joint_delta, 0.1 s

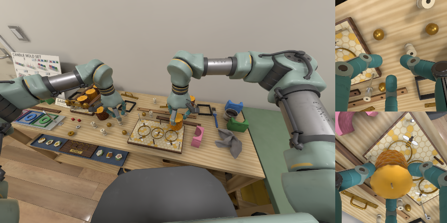R joints 102 25 -95 108 -112 105 137, 451 -69 159, -1 0 -100, -3 100 0, 56, tips 0 -34 146, 29 18 146, -35 20 146. L joints 95 41 -94 97 -121 108 104, 523 228 115, -1 0 -100, 11 99 0, 30, tips 0 23 146, 20 -12 147, -20 -11 147. Torso joints 332. Base. Head -4 45. Camera 110 -1 548, 70 -5 -71, -6 -100 0

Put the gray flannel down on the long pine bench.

R500503500502500500500485t501515495i480489492m522489493 L501498500501499501502501t500500500i500500499m500499499 B504520551
